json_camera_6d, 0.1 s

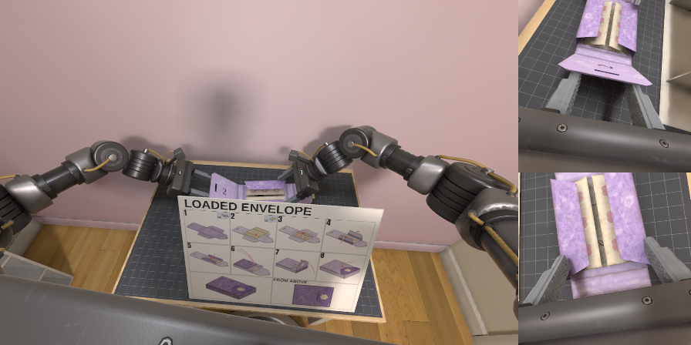R 80 60 754, -62 49 61, -4 -80 60, 93. L -154 49 721, 82 33 47, 3 79 -61, 56. Base. Camera 673, 0 -61 -80
{"right": {"position": [0.080, 0.060, 0.754], "rotation": [-0.784, -0.347, -0.514, -0.038, -0.800, 0.599], "gripper": 0.093}, "left": {"position": [-0.154, 0.049, 0.721], "rotation": [0.573, -0.512, -0.640, 0.033, 0.795, -0.606], "gripper": 0.056}, "base": [0.000, 0.000, 0.000]}

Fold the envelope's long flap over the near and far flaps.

{"right": {"position": [0.080, 0.066, 0.759], "rotation": [-0.789, -0.347, -0.507, -0.040, -0.794, 0.606], "gripper": 0.093}, "left": {"position": [-0.129, 0.045, 0.719], "rotation": [0.602, -0.499, -0.623, 0.034, 0.796, -0.605], "gripper": 0.056}, "base": [0.000, 0.000, 0.000]}
